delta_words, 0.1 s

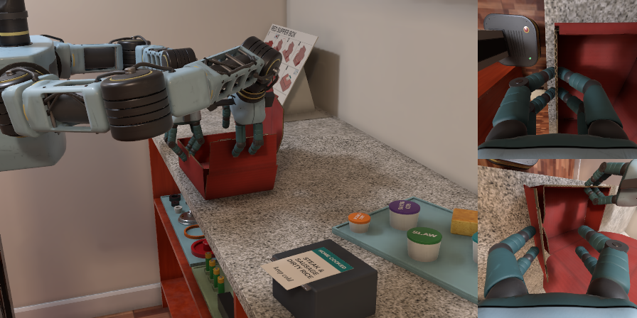R -10 362 1185, -18 82 54, -26 -57 78, 61, tips 19 -39 131, 19 38 131, -19 38 131, -19 -39 131. L -144 450 1341, 1 100 0, 95 -1 31, 0, tips 19 5 130, 19 -7 130, -19 -7 131, -19 5 131. Base. Camera 1389, -1 33 94, 100 3 0

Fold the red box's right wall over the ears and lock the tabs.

R left 13 up 10 away 36 tipaway 0 close 1t500501500i500500500m500500500r500501500 L away 1 tipaway 0t500476485i500536472m500536470r500463470 B500500500
